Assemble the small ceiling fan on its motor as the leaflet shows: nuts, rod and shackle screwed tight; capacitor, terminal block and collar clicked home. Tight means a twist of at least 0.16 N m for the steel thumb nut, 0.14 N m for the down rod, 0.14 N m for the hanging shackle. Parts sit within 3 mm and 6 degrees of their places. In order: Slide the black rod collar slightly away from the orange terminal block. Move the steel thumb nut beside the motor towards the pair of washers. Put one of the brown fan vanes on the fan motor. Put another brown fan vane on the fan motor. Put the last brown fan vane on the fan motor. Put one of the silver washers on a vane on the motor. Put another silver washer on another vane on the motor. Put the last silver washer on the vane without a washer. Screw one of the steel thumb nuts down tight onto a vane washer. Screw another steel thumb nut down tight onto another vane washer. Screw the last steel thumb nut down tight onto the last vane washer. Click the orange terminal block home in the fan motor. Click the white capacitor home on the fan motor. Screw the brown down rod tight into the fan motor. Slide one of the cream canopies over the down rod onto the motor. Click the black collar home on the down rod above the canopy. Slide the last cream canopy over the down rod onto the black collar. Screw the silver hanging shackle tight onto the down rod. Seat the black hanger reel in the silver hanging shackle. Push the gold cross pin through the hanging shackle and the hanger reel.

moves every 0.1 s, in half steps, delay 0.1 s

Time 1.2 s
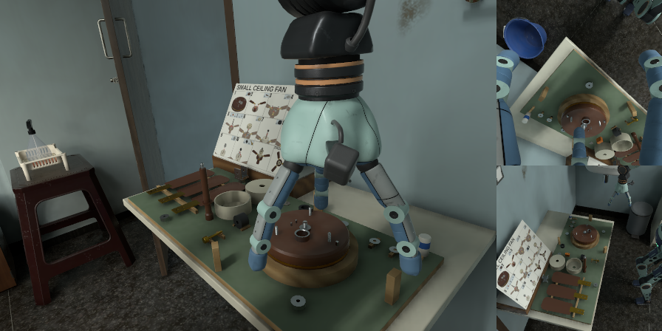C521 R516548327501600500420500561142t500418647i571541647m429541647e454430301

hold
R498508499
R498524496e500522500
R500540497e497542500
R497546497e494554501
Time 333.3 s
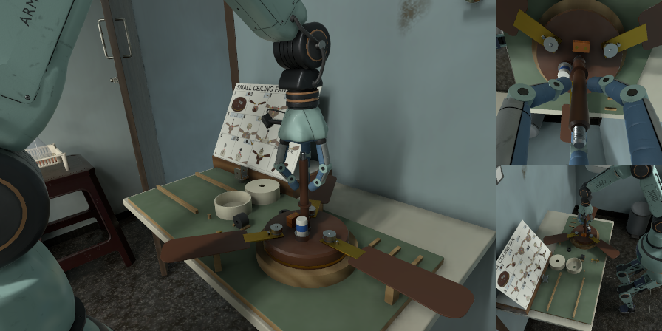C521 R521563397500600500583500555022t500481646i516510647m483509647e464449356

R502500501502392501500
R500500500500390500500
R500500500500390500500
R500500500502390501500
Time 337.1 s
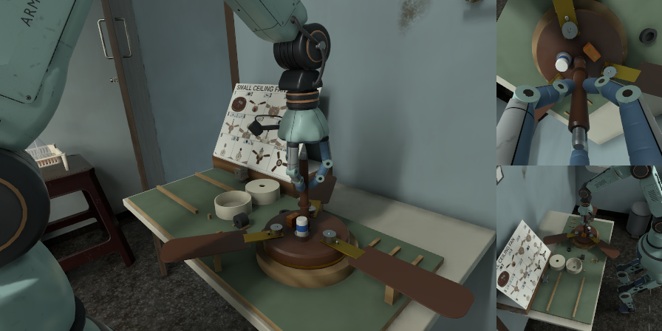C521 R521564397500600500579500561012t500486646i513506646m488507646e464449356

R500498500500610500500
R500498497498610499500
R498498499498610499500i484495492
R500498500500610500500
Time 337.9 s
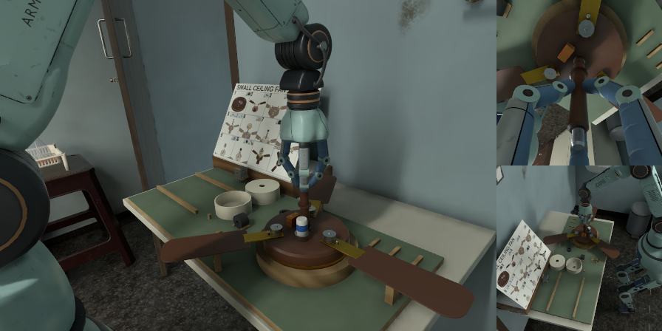C521 R521564397500600499563500423012t500486646i512506646m488507647e465449356

R500498500501610498500
R500498500498610499500
R500498500498608499500
R500498500500610500500i485495492m513489491
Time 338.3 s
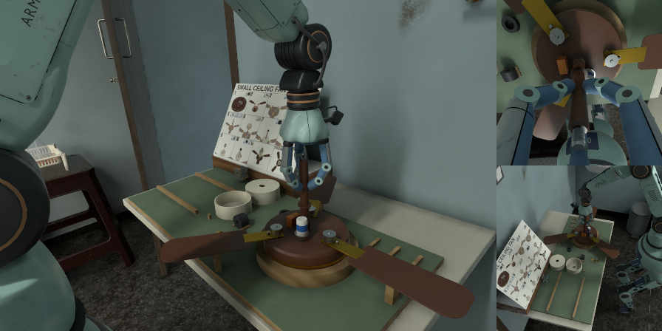C521 R521564397500600500486500401012t500486646i512506646m488507647e465449356

R498498499500602500500
R500498500498564499500
R500498500498522499500
hold
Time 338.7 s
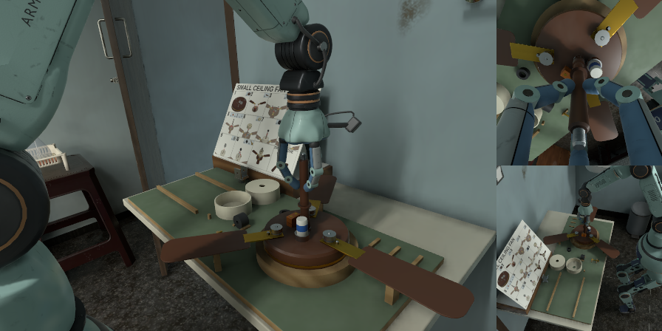C521 R521564397500600500434500425012t500486646i512507646m487507647e465449356

hold
R500498500500490500500t500509496i489496495m510492494
R500498500500472500500t500503499i496499498m504497498
R500498500500438500500t500499500i501500500m499501500
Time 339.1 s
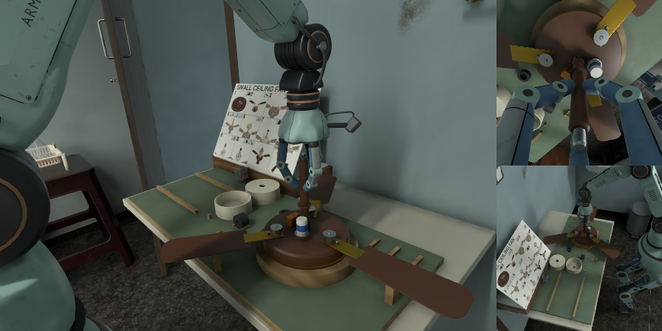C521 R521564397500600500438500422012t500486646i512507646m487506647e465449356

R500498500502408501500t500497500i503501500m498502500
R500500500502396501500
R500500500502392501500
R500500500500392500500i502501500m498501500
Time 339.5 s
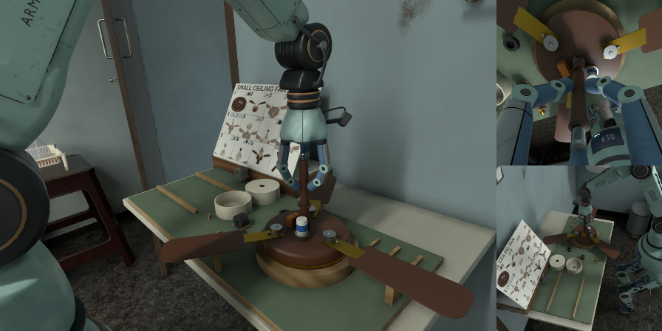C521 R521563397500600500511500401018t500483646i514508646m485508647e465449356

R500500500500390500500t500499500m499501500
R500500500502390501500m499501500
R500500500502392501500
R500500500500390500500
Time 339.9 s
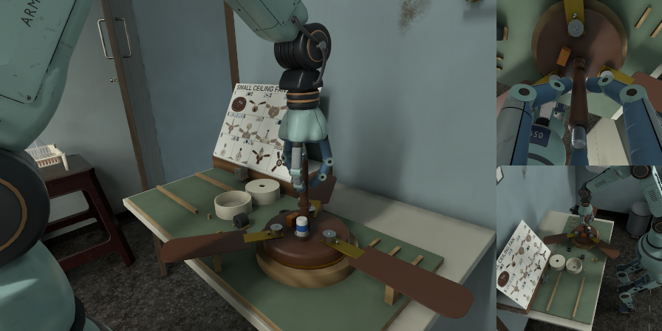C521 R521563397500600500580500440021t500482646i516509646m484509647e464449356

R500500500500392500500
R500500500502390501500t500499500
R501500498502392501500
R500500500500390500500
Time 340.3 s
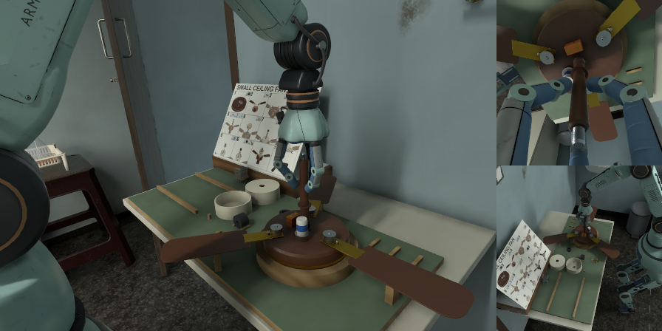C521 R521563397500600500600500507021t500481646i516509646m484509647e464449356

R500500500500390500500
R500500500500390500500
R500500500500392500500
R500500500500390500500
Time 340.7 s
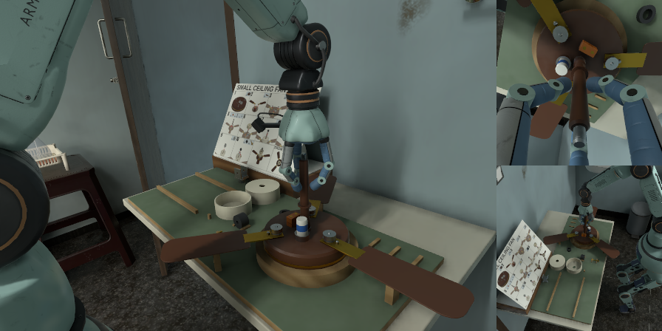C521 R521563397501600500563500578021t500481646i516509646m484509647e464449356

R500500500499392502500
R500500500499392502500
R500500500502390501500
R500500500502390501500
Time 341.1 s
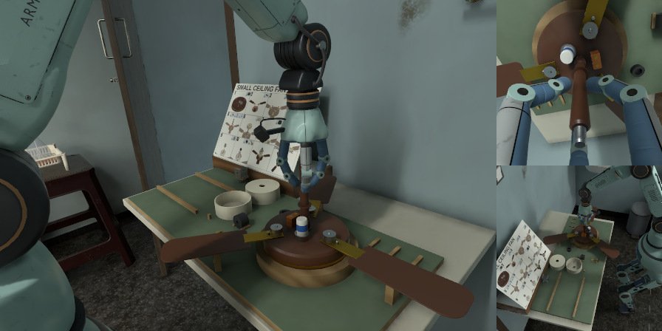C521 R521563397500600500476500597021t500481646i516509646m484509647e464449356

R500500500500390500500
R500500500500392500500
R500500500500392500500
R500500500502392501500
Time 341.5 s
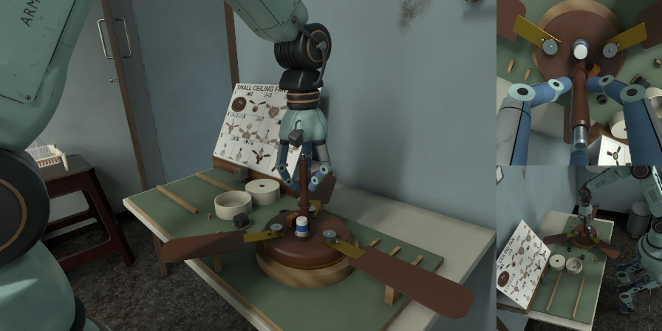C521 R521563397500600500418500558021t500481646i516509646m484509647e464449356

R500500500502390501500
R500500500500390500500
R500500500500398500500
R500500500500436500500
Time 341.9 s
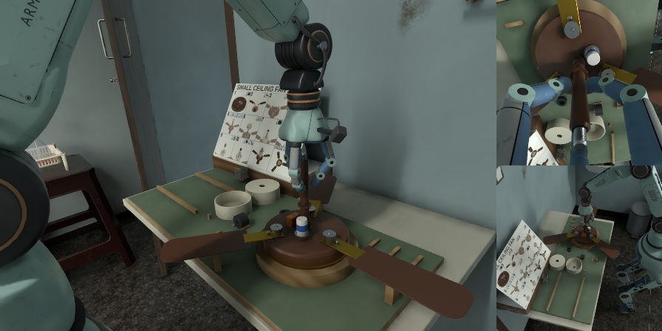C521 R521563397500600500404500471021t500481646i516509646m484509647e464449356

hold
hold
hold
hold
hold
